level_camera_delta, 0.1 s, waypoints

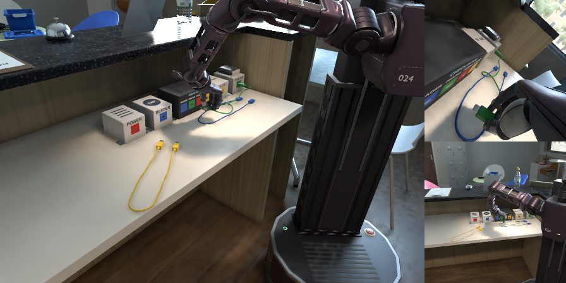R 6 446 996, 2 99 10, 63 -9 77, 10, tips 13 28 105, 19 53 107, 3 49 105, -11 46 102, -23 45 92. Base. Camera 1257, 2 51 86, 100 -4 0

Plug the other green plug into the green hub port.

R477510527500500501490t502523491i498484495m500495498r501497499l500501500 B500500500
